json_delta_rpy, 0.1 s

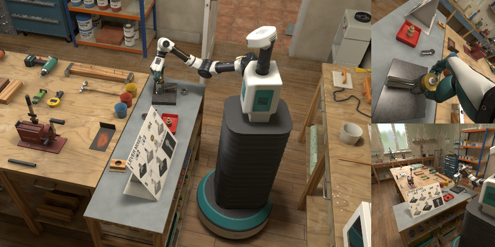R 551 -359 146, 0 0 -100, 38 92 0, 43, tips 15 18 124, 24 76 126, 6 75 125, -10 43 56, -22 42 50. Base. Camera 439 1469 1607, -3 -70 -72, -100 1 2

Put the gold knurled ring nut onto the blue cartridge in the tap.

{"arm": {"position": {"x": -0.3, "y": 0.1, "z": -0.9}, "rotation": {"roll": 0.0, "pitch": 0.0, "yaw": -4.3}, "grip": 0.29}}
